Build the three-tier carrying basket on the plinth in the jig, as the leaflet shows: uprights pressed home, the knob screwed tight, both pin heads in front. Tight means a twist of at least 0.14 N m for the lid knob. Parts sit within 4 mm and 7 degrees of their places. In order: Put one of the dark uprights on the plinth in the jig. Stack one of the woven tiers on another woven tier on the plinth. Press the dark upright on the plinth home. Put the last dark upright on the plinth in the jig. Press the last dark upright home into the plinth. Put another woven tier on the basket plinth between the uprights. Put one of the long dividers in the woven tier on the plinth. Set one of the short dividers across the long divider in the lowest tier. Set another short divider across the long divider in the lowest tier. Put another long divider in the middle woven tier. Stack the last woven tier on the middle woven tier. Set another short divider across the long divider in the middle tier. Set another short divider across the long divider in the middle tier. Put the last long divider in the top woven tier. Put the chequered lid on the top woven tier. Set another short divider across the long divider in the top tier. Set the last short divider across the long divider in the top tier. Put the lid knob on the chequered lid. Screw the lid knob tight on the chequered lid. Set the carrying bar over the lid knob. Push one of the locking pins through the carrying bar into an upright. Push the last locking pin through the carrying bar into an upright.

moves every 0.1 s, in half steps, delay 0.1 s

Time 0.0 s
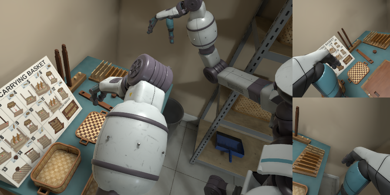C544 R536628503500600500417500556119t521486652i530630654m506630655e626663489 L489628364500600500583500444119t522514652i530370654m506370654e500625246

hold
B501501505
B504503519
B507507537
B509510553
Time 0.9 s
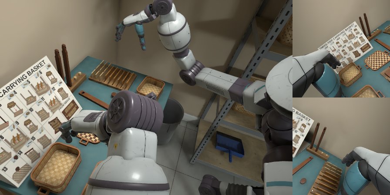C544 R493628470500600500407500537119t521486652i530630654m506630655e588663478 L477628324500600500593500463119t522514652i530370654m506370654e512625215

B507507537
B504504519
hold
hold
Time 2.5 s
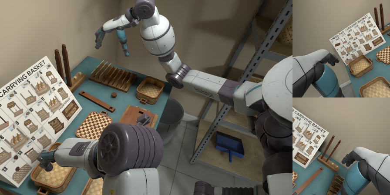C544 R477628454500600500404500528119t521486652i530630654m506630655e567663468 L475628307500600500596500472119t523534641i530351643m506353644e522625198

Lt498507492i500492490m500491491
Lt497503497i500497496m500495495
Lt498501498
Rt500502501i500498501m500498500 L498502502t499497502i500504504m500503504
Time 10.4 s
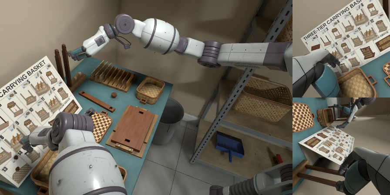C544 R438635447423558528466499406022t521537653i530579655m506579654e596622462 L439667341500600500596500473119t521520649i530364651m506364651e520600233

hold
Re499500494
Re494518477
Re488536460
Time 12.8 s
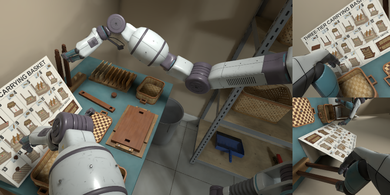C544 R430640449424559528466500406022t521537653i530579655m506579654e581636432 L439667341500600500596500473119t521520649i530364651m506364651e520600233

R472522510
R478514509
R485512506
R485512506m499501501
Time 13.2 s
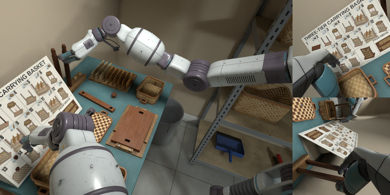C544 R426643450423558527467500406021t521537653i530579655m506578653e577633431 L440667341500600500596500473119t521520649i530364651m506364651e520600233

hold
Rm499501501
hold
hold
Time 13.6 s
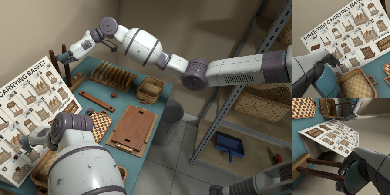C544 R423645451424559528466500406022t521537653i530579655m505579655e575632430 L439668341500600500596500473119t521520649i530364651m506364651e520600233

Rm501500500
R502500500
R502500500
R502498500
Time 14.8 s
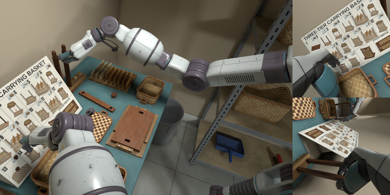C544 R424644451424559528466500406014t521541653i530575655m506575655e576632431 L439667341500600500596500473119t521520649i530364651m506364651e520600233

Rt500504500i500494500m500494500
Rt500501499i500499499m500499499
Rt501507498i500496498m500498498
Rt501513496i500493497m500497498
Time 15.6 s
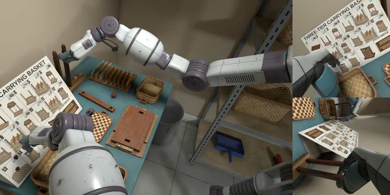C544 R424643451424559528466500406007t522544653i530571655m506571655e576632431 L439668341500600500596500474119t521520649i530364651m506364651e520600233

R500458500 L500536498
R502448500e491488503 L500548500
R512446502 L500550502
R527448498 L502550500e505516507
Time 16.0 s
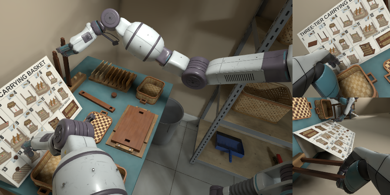C544 R424635451424558528466500406007t521544653i529571655m506571655e575630431 L439674341499600500597501474119t521520649i530364651m506364651e521603234

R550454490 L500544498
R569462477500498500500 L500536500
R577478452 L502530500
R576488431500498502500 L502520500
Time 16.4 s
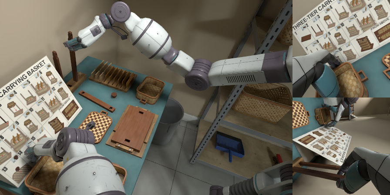C544 R436625447424559528466501406007t521544653i529571655m506571655e580634434 L439685341499600500597500474119t521520649i530364651m506364651e522607236

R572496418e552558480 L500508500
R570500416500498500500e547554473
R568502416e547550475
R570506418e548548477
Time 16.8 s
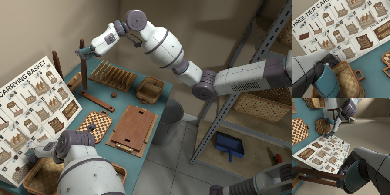C544 R452623430423558527467501406007t521544653i529571655m506571655e592646431 L439686341499600500597501474119t521520649i530364651m506364651e522608236

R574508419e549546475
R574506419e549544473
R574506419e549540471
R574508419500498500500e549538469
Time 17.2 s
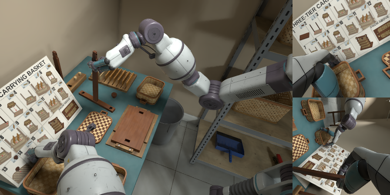C544 R468624414423558527467500406007t521544653i529571655m506571655e602656426 L439686341499600500597501474119t521520649i530364651m506364651e522608236

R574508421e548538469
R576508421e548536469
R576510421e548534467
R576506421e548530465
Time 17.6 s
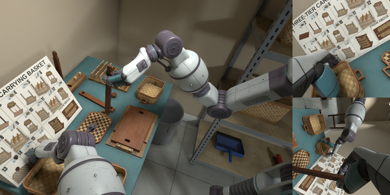C544 R484626397423557527468501405007t521544653i529571655m506571655e613664420 L439687341499600500597501474119t521520649i530364651m506364651e522608236

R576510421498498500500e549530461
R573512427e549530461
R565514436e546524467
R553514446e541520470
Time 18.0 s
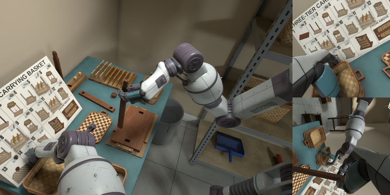C544 R500628381422557526468500405007t521544653i529571655m506571655e624670412 L439687341499600500597501474119t521520649i530364651m506364651e522608236

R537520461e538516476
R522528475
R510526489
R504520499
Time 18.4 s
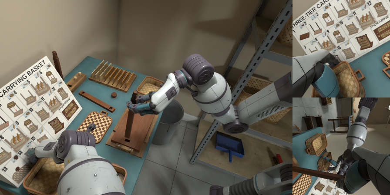C544 R507632374422557526468500405007t521544653i529571655m506571655e632674407 L439686341499600500597501474119t521520649i530364651m506364651e522608236

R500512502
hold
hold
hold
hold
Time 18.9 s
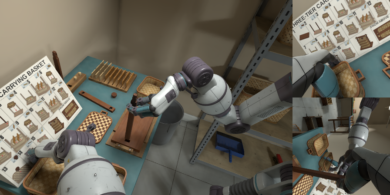C544 R507634374422558526468500405007t521544653i529571655m506571655e635674407 L439686341499600500597501474119t521520649i530364651m506364651e522608236

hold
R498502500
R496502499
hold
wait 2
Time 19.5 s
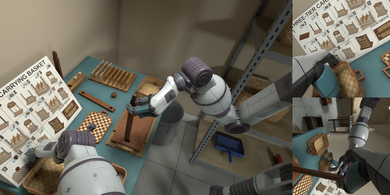C544 R507635374422558526468500405007t521544653i529571655m506571655e634674407 L439686341499600500597501474119t521520649i530364651m506364651e522608236

Rt500514496i500490496 L500492500
L500482500
L500468500
L500460500
L500458500e493478491
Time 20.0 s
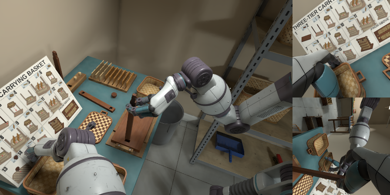C544 R507635374422558526468500405007t521543653i529570654m506571655e634674407 L439684341499600500597501474119t521520649i530364651m506364651e522607235

L500464500e493478491
L500474500
L500482498
hold
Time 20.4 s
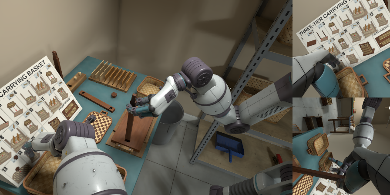C544 R507635374422558526468500405007t521543653i529570654m506571655e634674407 L439676341499600500597501474119t521520649i530364651m506364651e521603234

hold
L500500502
hold
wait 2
R500502502500498500500
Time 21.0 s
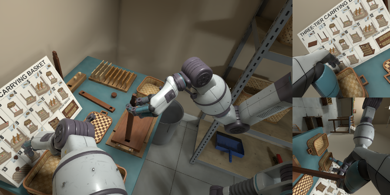C544 R507635374422558526468500405007t521543653i529570654m506571655e634674407 L439674341499600500597501474119t521520649i530364651m506364651e521603234

R500504502500496500500
R500504502498496500500
R502504502498494498500
R502504502498494498500
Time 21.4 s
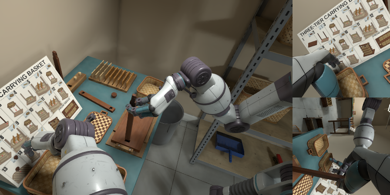C544 R507635374422558524470499405007t521543653i529570654m506571655e635674408 L439674341499600500597501474119t521520649i530364651m506364651e521603234

R500504502498494500500
R500506502498494500500
hold
hold
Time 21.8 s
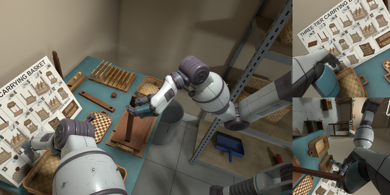C544 R507636374422559519475498403007t521543653i529570654m506571655e635673411 L439674341499600500597501474119t521520649i530364651m506364651e521603234

hold
hold
R502500498500500502500
R502500498499502504500
R502500498499502504500
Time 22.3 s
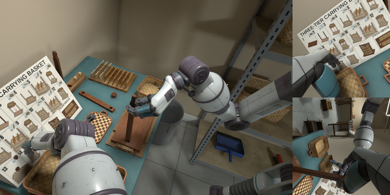C544 R507636374421558519475498403007t521543653i529570654m506571655e636674411 L439674341499600500597501474119t521520649i530364651m506364651e521603234

hold
hold
hold
R500506500500502500500
R500510500
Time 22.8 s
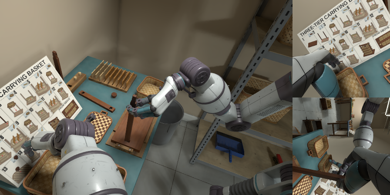C544 R507636374420557520474497403007t521543653i529570654m506571655e637674410 L439674341499600500597501474119t521520649i530364651m506364651e521603234

R502512500e512504490
R502510500
R500508500
hold
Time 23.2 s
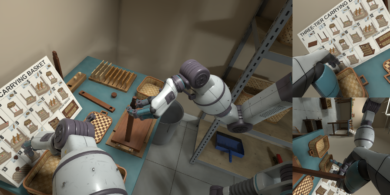C544 R507638374420557520473497404007t521543653i529570654m506571655e639675408 L439674341499600500597501474119t521520649i530364651m506364651e521602234

hold
hold
R500504500
R500508500
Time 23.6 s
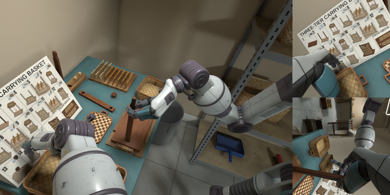C544 R507639374421557520473497404007t521543653i529570654m506571655e639675408 L439674341499600500597501474119t521520649i530364651m506364651e521603234

R500512500
R500510500
hold
hold
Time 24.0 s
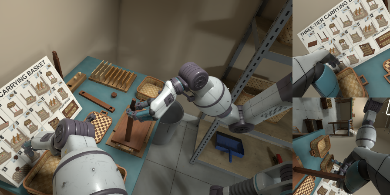C544 R507641374421557520473497404007t521543653i529570654m506571655e641675409 L439674341499600500597501474119t521520649i530364651m506364651e521603234

hold
Rt500507498i500495499m500497499 L495500491
Rt499500500i500499500m500499500 L491500480
R500500498498502498500t500499500i500501500m500501500 L485504469502502498500
R498500498495504495500 L481510465
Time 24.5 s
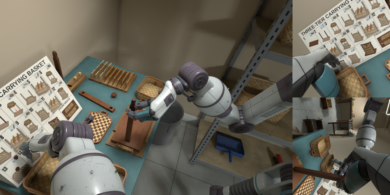C544 R507641374421557520473497404009t521542653i530571655m506571655e641675409 L438674339499600500597501474119t521520649i530364651m506364651e521602233

R496500497489506490500t500500499i500501500m500501500 L484524473
R494500497484506485500t500499500i500501500m500501500e475494504 L493540491
R490500496479508480500t500495500i500505500m500506500e469490519 L500546502
R490500498475512478500t501491500i500509500m500511499e462492508 L500542502
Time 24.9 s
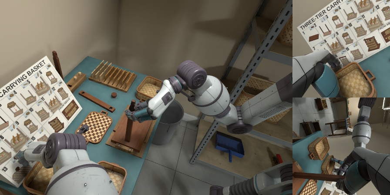C544 R507641373427566518469491405012t521540653i530573655m506573655e638675407 L436680334500600501596500473119t521520649i530364651m506364651e523604231

R490502496474512475500t501490500i500511500m500512499e464494500 L500532500
R491500492474512475500t500490500i500512500m500510500e465488517 L500522498t500499500
R489498494474512475500t500490500i500511500m500509500e466488513 L498506498
R490502496472512475500t500489500i500511500m500510500e468492497
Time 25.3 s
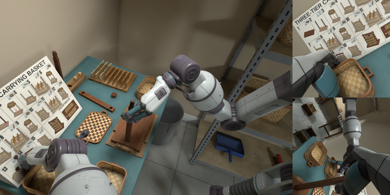C544 R505642372441580510458480412038t521529653i530586655m506587655e630673410 L435686334500600501596500473119t521520649i530364651m506364651e523607232

R490504496472512475500t500489500i500511500m500511500e474490512
R488500496473512477500t500489500i500511500m500511500e475488518
R488502498474512475500t500489500i500511500m500511500e476492500
R490502496474512475500t500489500i500511500m500511500e477492502
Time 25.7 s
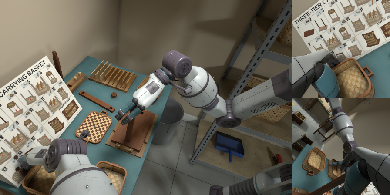C544 R504643371457590497446472421065t521515653i530600655m506601655e624670412 L436686334500600501596500473119t521519649i530364651m506364651e523607232

R491502494475510478500t500492500i500508500e482488521
R492504497479510480500e488492514
R494502499482508485500
R494500499486506488500
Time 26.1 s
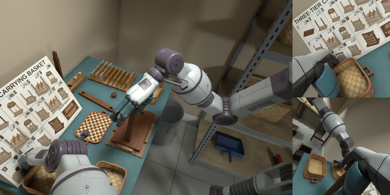C544 R503644369472595484435469430084t521506653i530610655m505610655e620668414 L436686334500600501596500473119t521519649i530364651m506364651e523607232

R496502497489504490500
R498500500493504495500
hold
hold
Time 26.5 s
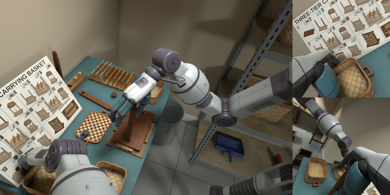C544 R502644369477595478431468435084t521506653i530610655m505610655e618668412 L436686334500600501596500473119t521519649i530364651m506364651e524607232

R500500500
hold
Li500510504m500510503
Li500513504m500517503
Lm500517503
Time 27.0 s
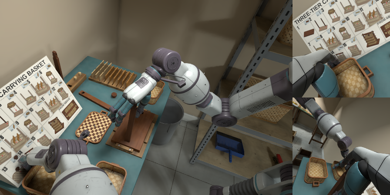C544 R502644369477595478431468435084t521506653i530610655m505610655e618669411 L436686334500600501596500473119t521519649i530370653m506370653e523607232

Lm500510501
Li501504500m500508500
Lm500511500
Li501503500m500513500
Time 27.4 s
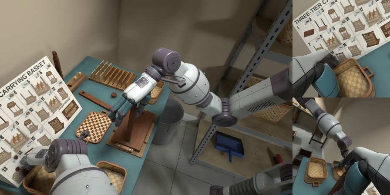C544 R502644369477595478431468435084t521506653i530610655m505610655e618669411 L436686334500600501596501473119t522521648i530379655m506381654e523607232

Li500505500m500515500
Lm500515499
Li499503500m501514499
hold
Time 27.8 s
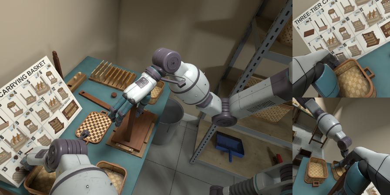C544 R502644369477595478431468435084t521506653i530610655m505610655e618669411 L436686334500600501596501473119t523523647i530383654m505384655e524607232

hold
R501510494e505500507
R502518488e511500518
R505524483e518498527
R505526483500500498500e518500517
